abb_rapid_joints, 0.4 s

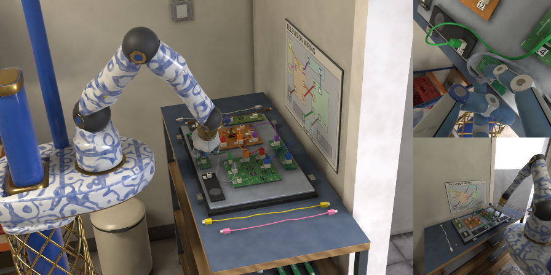R joints 52 37 38 128 25 36 50, 396 41 84, 0 62 -79, 0 -79 -62, 21, tips 0 29 102, 13 4 150, -12 4 149. Torso joints 590. Base. Camera 106 -1583 1053, 16 86 -49, 97 -22 -6
MoveAbsJ [51.8,37.4,37.9,128.2,25.1,35.7,50.0], vmax, fine, tool0;
g_MoveTo 21.2;
Set_thumb [0.0,28.8,102.4];
Set_index [13.4,4.3,149.8];
Set_middle [-12.4,3.7,149.4];
Set_torso [589.9];
Set_base [0.0,0.0,0.0];

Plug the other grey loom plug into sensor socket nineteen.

MoveAbsJ [51.5,38.2,37.8,128.5,25.2,34.6,49.7], vmax, fine, tool0;
g_MoveTo 6.6;
Set_thumb [0.0,28.7,102.5];
Set_index [-0.7,2.2,143.7];
Set_middle [1.1,2.1,143.6];
Set_base [0.0,-0.1,0.0];
